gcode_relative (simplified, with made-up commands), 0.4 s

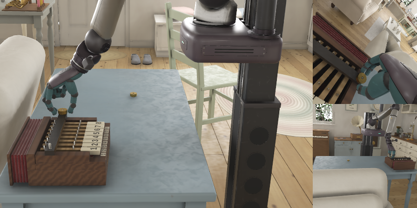R 514 112 901, -1 -2 -100, 100 7 -1, 31, tips 15 23 124, 24 70 125, 6 70 125, -10 40 66, -21 39 59. Base. Camera 296 1425 1431, -5 -93 -36, -100 4 2

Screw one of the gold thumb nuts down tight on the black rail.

G91 G1 X0.4 Y1.2 Z0.6 A0.0 B-0.1 C45.8 S31.3
M100 (base) 0.0 0.2 0.0
